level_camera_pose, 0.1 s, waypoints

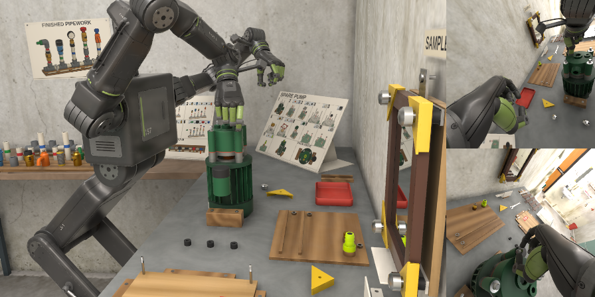R 26 230 1066, 0 100 0, 6 0 -100, 7, tips 18 31 106, 18 62 108, 6 44 65, -10 42 58, -22 41 52. L 144 150 1369, -9 97 -24, -57 15 81, 8, tips 18 -30 106, 18 -64 108, 6 -44 74, -10 -40 66, -22 -39 60. Base. Camera 487, -1 25 97, 100 5 0
R506557517500600500506500400007t500500500i500500500m500500500r500500500l500500500 L536537592491597476443515581008t500500500i500500500m500500500r500500500l500500500 B500500500

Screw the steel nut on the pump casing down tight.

R507557516500600500556500417007m500500508r500499505l500498504 L536537592491597476443515581009
